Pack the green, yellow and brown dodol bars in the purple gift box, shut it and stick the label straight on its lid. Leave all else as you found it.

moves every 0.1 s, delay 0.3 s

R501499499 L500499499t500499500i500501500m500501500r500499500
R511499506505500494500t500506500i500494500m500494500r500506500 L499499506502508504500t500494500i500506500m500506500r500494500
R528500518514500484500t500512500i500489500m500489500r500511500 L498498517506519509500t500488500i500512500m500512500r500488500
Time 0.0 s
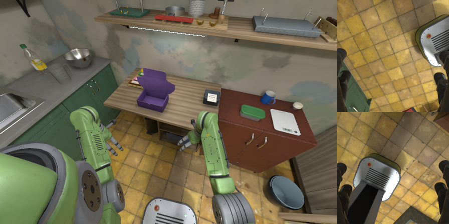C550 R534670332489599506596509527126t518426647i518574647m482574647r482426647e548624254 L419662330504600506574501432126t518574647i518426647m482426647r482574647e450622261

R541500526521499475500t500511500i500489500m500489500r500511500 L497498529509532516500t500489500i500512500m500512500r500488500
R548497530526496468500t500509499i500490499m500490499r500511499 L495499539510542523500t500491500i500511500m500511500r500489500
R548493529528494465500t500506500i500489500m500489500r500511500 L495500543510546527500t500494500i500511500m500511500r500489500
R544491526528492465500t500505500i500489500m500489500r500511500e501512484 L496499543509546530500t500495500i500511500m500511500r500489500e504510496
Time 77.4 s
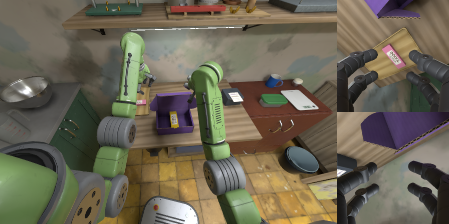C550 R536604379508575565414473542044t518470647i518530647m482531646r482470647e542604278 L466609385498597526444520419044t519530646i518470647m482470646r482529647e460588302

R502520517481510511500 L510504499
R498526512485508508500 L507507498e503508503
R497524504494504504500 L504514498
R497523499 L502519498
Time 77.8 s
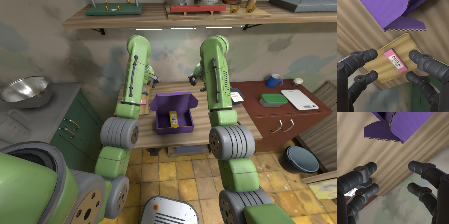C550 R541607388503592538426476563044t518470647i518530647m482531646r482470647e545583294 L471612385498597526444520419044t519530646i518470647m482470646r482529647e462589302

R498521497501500500500 L502520498
R496516494 L504516495
R492508490 L510508491
R488503488 L514502490
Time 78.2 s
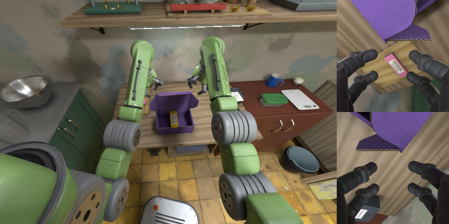C550 R540617390498597525433480571044t518470647i518530647m482531646r482470647e546579300 L474617385498597526444520419044t519530646i518470647m482470646r482529647e463593301

R485501488 L517501490
R486502488 L516502491
R487504489502500500500 L515503492502500499500t500500501
R491507488504500501500t501501499 L511507490504500500500
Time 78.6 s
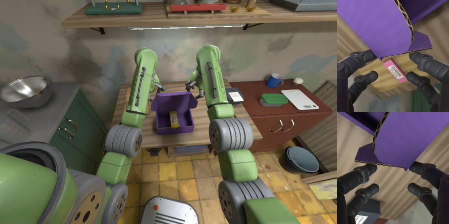C550 R537621387498597526433480571044t518470647i518530647m482531646r482470647e544584297 L477621383498596526444520420044t519530646i518470647m482470646r482529647e464596299

R496510486506500501500 L506511486506500501500
R500512485508500501500 L503512484508499500500t500498500
R501513484509500501500 L502512484509500500500
R501514485509500501500 L502513485510500501500
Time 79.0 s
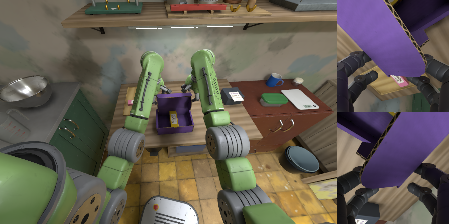C550 R532623383498596529433477570045t518469647i518530647m482531646r482470647e542588292 L483623379498596529444523420045t518531647i518470647m482470646r482529647e466599295

R501515486509500501500 L502515486510500501500
R501516487510500501500 L502516488510500501500t500498499i500501500
R501516488512500501500i500499499 L501516488511500501500
R501517488513500501500 L501517488513500501500i500502500
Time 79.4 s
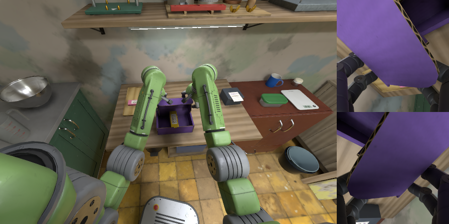C550 R532628378497591541433468567045t519470646i518530647m482531646r482470647e543600281 L484628374497591541444533424046t518531647i518469647m482470646r482529647e464610285

R501517488514500501500t500502501 L500518488514499501500
R501518489516500501500t500501501i500498500m500499500r500502500 L500518489516499501500
R502519490517501501500t500504499i500493499m500493499r500507499 L500518490517500502500t501498500i500503499
R502514493514501501500t500508498i500488498m500488498r500512498 L500514493514500502500
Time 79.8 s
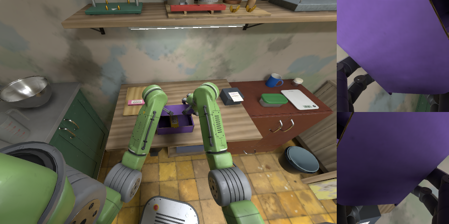C550 R532635373495583556433456560046t519469646i518531646m482531646r482470647e545612267 L484635369496583556444544430045t518530646i518469647m482470646r482529647e461621272

R501507497t500505498i500491498m500493498r500507498e502509486 L500507497507500501500e494512487
R503497500501500500500t500503499i500494499m500499499r500501499 L497496500500500500500
R508484502496500499500t499500500i500497500m500504501r500496501 L493483501496500500500i500503500
R511474502493500499500t500499500i500499500m500505501r500495501 L490474501494500500500
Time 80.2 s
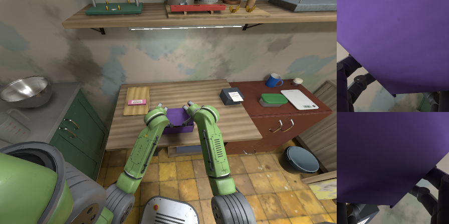C550 R533641370494568573435442549043t519471646i518530646m482525646r482476646e547623252 L484641366494568573443558442045t519530647i518469646m482470646r482529647e455629258

R511470501493500500500m500504501r500496501 L489471500493500499500i500503500
R514473498495500500500t500498501i500502500m500505501r500494501 L491466497494500499500t499501500i500500501
R521479495 L493459494i500499500
R530486495500501501500 L503459493498495497500
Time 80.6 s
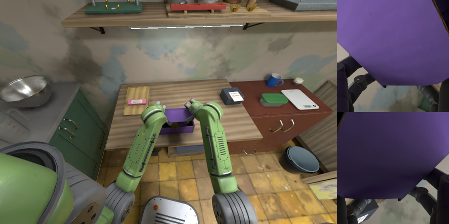C550 R535635370495571570434445551040t518472646i518528646m482525645r482476646e547619255 L482635365494571571443556440042t519529646i518471646m482470646r482529647e456627260

R541491497503503503500 L518464493495489493500t500501500
R549499502505505506500e507501497 L531473494492484489500e521475530
R550507508506506509500 L539482496490480486500e526477532
R550512511507507510500 L543488497490478485500e527475529
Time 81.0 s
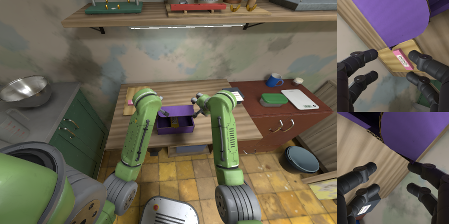C550 R544626369495574567435446554044t518470647i518529646m482529646r482471647e550615258 L480619364495575566446554435043t518529646i518471647m482470646r482529647e459620267

R549512511508508509500 L543489497490477484500
R547512510508508509500 L538497495491480485500e520480518
R547511510508507510500e508509504 L529510493493484488500e514496511
R547511511508506510500 L518515494495490493500
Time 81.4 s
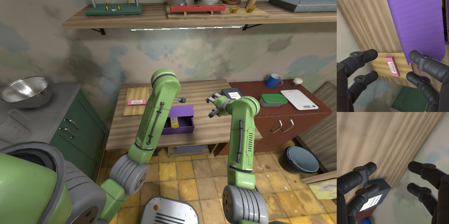C550 R565629372492567574447435554044t518470647i518529646m482530646r482470647e555617257 L495612362493584554477551417044t518530646i518470646m482470646r482529647e469610279

R548510512507506510500 L507508497498496496500
R547513511507506511500 L501503498
R547512511508506511500
R547512512507506511500 L499499499500500500500
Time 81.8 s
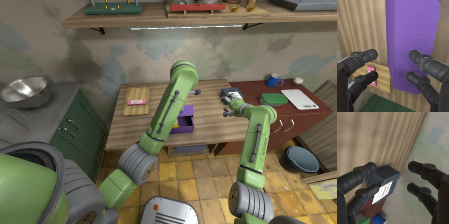C550 R586633377490557582463422550044t518470647i518529646m482530646r482470647e561619259 L508613360496590543506543410044t518530646i518470646m482470646r482529647e475604284

R547512512507505511500
R543511511507504510500
R535508508505504508500
R522505505503503505500
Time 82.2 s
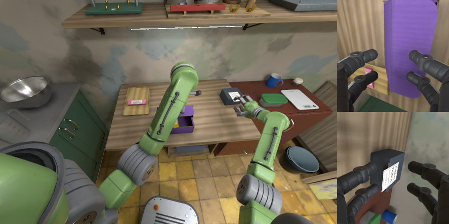C550 R607639383489547588481412544044t518470647i518529646m482530646r482470647e571620265 L509614359497591542507542410044t518530646i518470646m482470646r482529647e475604283

R508501502
hold
R497499499500500500500
hold
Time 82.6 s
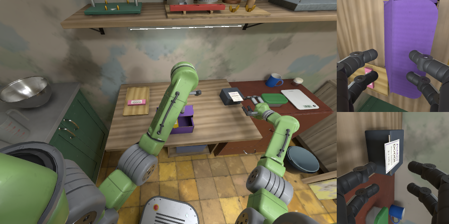C550 R623642387488538592495408538044t518470647i518529646m482530646r482470647e580618270 L509614359497591542507542410044t518530646i518470646m482470646r482529647e474604283

hold
hold
hold
R497498500 L498499499
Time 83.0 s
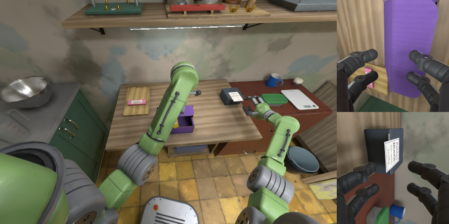C550 R623643387488538592495407537044t518470647i518529646m482530646r482470647e581618270 L509614359497591542507542410044t518530646i518470646m482470646r482529647e475604283

Re499514500
R498498499
hold
hold
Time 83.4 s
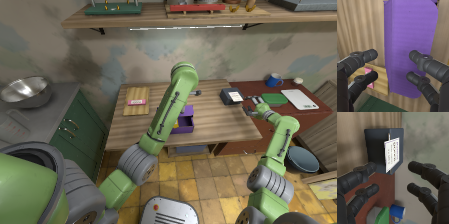C550 R623643387488538592495407537044t518470647i518529646m482530646r482470647e581618270 L509614359497591542507542410044t518530646i518470646m482470646r482529647e475604283

Rt500504500i500498500m500498500r500503500e500494501 L499509497t500503500i500497500m500498500r500503500
Rt500509500i500492500m500492500r500508500 L500519494t500506500i500494500m500494500r500507500
Rt500513500i500489500m500489500r500512500 L500528492i500494500r500506500
Rt500508500i500489500m500488500r500511500 L500532491m500496500
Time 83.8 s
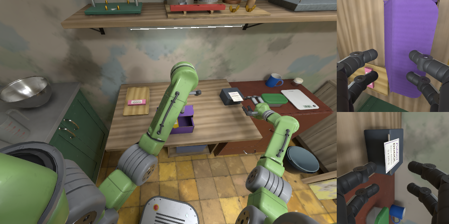C550 R623643387488538592495407538044t518470647i518529646m482530646r482470647e581620270 L509614359497591542507542410044t518530646i518470646m482470646r482529647e475604283

Rt500506500i500496500m500495500r500505500 L499534493
R499499500i500496500m500496500r500504500 L499533497r500503500
R498503504502500500500t500506498i500494498m500494498r500507498 L498531501
R496507508503500500500t500501500i500499500m500498500r500502500 L498528504
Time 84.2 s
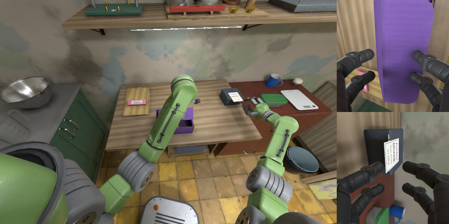C550 R623643387488538592495407537023t518481647i518520646m482520646r482480647e581620270 L509626357497591542507542410054t518535646i518465646m482464646r482534646e473612279

R495511511503501500500i500499500 L498525506
R495513514504501501500i500501501 L498521506
R494514516505500501500t500499500 L498516502495500499500
R494514516505500500500r500499500 L499512497489500499500i500502500m500502500
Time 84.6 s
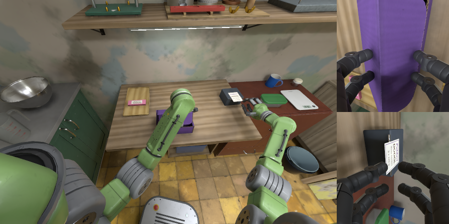C550 R623645389488536593495407535013t518486646i518515645m482514646r482486646e581620272 L509639357497591542507542410056t518536646i518464646m482464646r482537646e470619277

R495511514 L499509495484500499500t500494499i500508499m500508499r500492499
R496508512502500500500 L499508494481500498500t500493499i500510499m500510499r500490499
R497503510502500500500 L500506492480500498500t500501500i500500501m500500501r500499500
R498501508 L500504491482500499500t500503501r500504501
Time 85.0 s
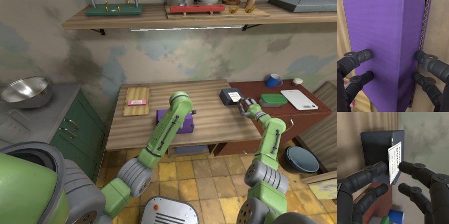C550 R621651396488529595496404529016t518484647i518516646m482516646r482485647e582621276 L509646358497593536507536407058t518537647i518463646m482463646r482538646e470620278

R498499507501500500500 L499504491486500499500i500495501m500495501r500505501
R497499506 L499506492491500499500
R497499506 L499507494495500499500
R498499505501500500500 L499505497
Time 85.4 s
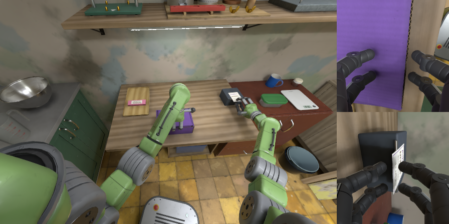C550 R620654401488527595497404527016t518484647i518516646m482516646r482484646e583620279 L510649354499600509508509401054t518535646i518465647m482465647r482533646e472611285

Li500503500m500501500
Li500504500m500502500
hold
Li500505500m500503500
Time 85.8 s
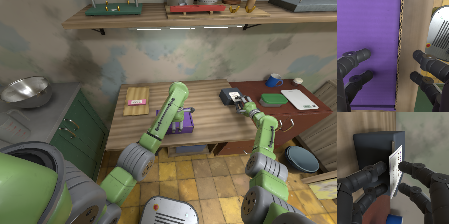C550 R619654404488526596497403526016t518484647i518516646m482516646r482484646e584619282 L510651352500600501508501400059t518536647i518461647m482462647r482536647e472609287

Rt500503500i500498500m500498500r500503500 L499503498i500506500
Rt500505500i500496500m500496500r500505500 L499493499m500503500
Rt500505500i500496500m500496500 L498482502i500506500m500504500
Rt500505500i500496500m500496500r500505500 L496476518500500500500i500502500m500501500
Rt500505500i500496500m500496500r500505500 L494481533501500500500i500499500
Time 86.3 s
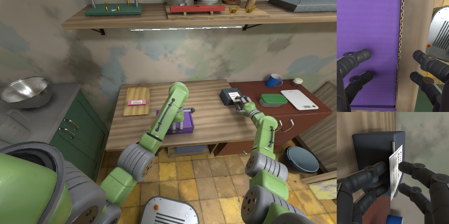C550 R619654404488526596497403525014t518486647i518515646m482515646r482485647e584619282 L510651352500600501508501400058t518536647i518462647m482463647r482536647e472609287

Rt500505500i500496500m500496500r500505500 L493486542i500498500m500499500
Rt500505500i500495500m500495500r500505500 L493488545502500500500
R498499500i500495500m500495500r500504500 L493489545
Rt500501499i500498499m500498499r500502499 L492490543503501500500i500499500
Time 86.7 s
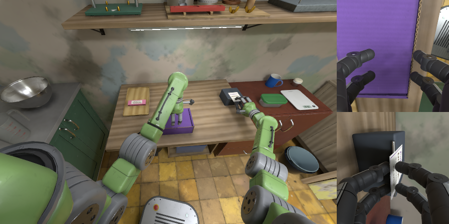C550 R619654404488526596497403525003t518492647i518511646m482510646r482491647e584619283 L508643362500600501508501400054t518536647i518466647m482465647r482536647e474602293

Rt500505498i500493497m500493497r500506497 L493491537
Rt500506497i500492496m500492496r500508496 L495493529
L497495516
L498498504
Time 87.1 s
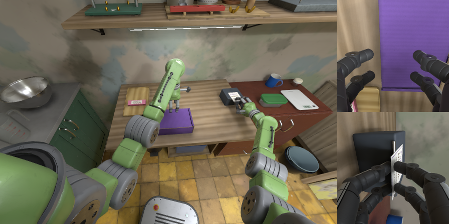C550 R619654404488526596497403525000t518494647i518508647m482508647r482493647e584619282 L506639381499600502507502400055t518536647i518465647m482464647r482536647e476595308

Ri500493497
hold
R498498499499500500500
R499493497498500500500
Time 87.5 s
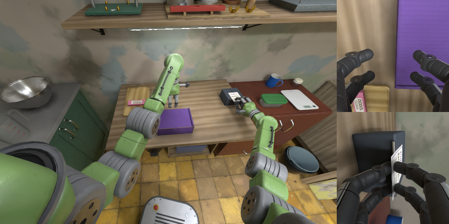C550 R619654404488526596497403525000t518495646i518508646m482508646r482494646e584619282 L505637386500600503507503400056t518536647i518464647m482464647r482536647e477592314

R499486494496500499500
R499477491494500499500
R498469488491500499500
R488466484490500499500
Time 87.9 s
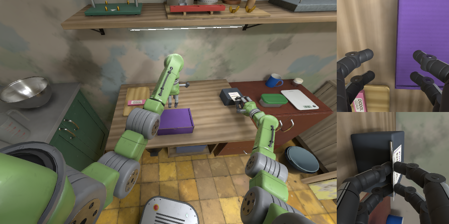C550 R619652403488528595497404527000t518495646i518508646m482507646r482495646e583618281 L505638386500600503507503400056t518536647i518464647m482464647r482536647e477592314

R476468480490501498500
R463480478493501499500
R454491477
R449498477499500500500
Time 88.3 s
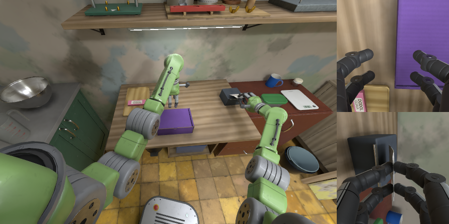C550 R616640398489540591495408540000t518495646i518508646m482507646r482495646e580616278 L505637386500600503507503400056t518536647i518464647m482464647r482536647e477592314

R448499478499500500500
R448500478
R449500477500500500500
R449500477
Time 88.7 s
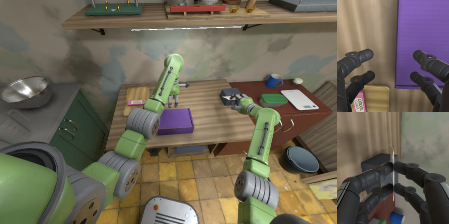C550 R598637388491545589495411545000t518495646i518508646m482507646r482495646e569619266 L505637386500600503507503400056t518536647i518464647m482464647r482536647e477592314

R449499478500500500500
R449500478
R450500477499500500500
R450500477
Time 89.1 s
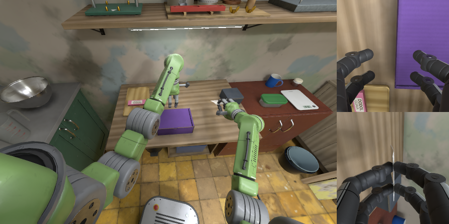C550 R576637379492545589495411545000t518495646i518508646m482507646r482495646e557623253 L505637387500600503507503400056t518536647i518464647m482464647r482536647e477592314

R450499478500500501500
R450499478500501501500
R450499479
R449501482499500500500
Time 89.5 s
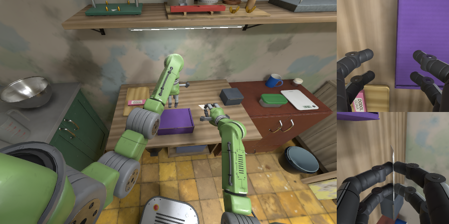C550 R555637369493546588496411546000t518495646i518508646m482507646r482495646e551624240 L505637387500600503507503400056t518536647i518464647m482464647r482536647e477592314

R448502487
R447504492499500500500
R448505496498500500500
R455504498
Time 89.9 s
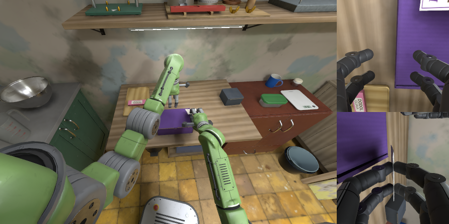C550 R533637361494547588497412547000t518495646i518508646m482507646r482495646e550623232 L505637387500600503507503400056t518536647i518464647m482464647r482536647e477592315

R466503498
R481502498499499500500
hold
hold
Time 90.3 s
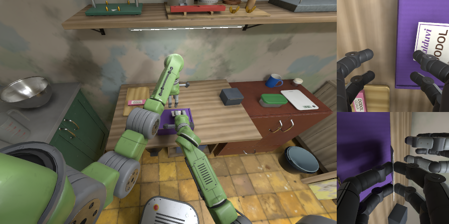C550 R512639360494549587496413548000t518495646i518508646m482507646r482495646e549624236 L505638387500600503507503400056t518536647i518464647m482464647r482536647e478592314

hold
R500499499
hold
R500499499
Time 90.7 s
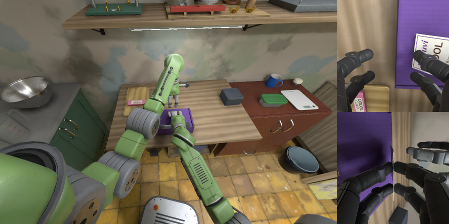C550 R509639360494549587496413549000t518495646i518508646m482507646r482495646e548624238 L505637387500600503507503400056t518536647i518464647m482464647r482536647e477592315

R501499499
hold
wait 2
R499504499t500503499i500497499m500496499r500503499 L500507497
R499508500t500501500i500499500m500499500r500501500 L500514496
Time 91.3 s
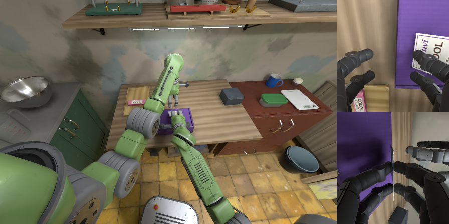C550 R510639360494549587496413549000t518495646i518508646m482507646r482495646e548624238 L505637387500600503507503400056t518536647i518464647m482464647r482536647e478592315

R499510500t500499500i500501500m500501500r500499500 L500517495
R500509500t500498500i500502500m500502500r500498500 L499517495
R499510500t500497500i500503500m500503500r500497500 L500516495
R499509500t500497500i500503500m500503500r500497500 L500514496500499500500
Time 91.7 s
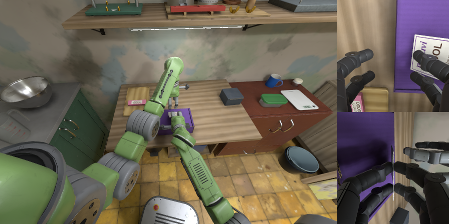C550 R509642360494549587496413549000t518495647i518508647m482508647r482494646e548624238 L505641386500600503507503400056t518536647i518464647m482464647r482536647e477594314

Rt500492500i500505500m500505500r500492500 L500511497
Rt500491500i500503500r500492500 L499509498
R500500499t500492500r500492500 L500507499
Rt500495499i500501500r500495500 L500507499
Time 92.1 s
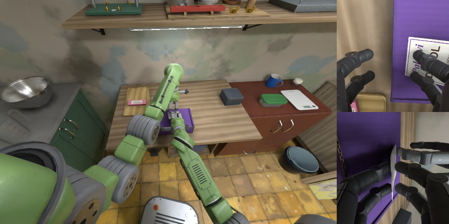C550 R509646360494549587496413549004t518491647i518511647m482511647r482491646e548625238 L505648385500600503508503400056t518536647i518464647m482464647r482536647e477599312

Rr500497500
Ri500499499m500499499
Rt500506499i500493498m500493498r500506498 L499506499501500500500
Rt500507499r500508498
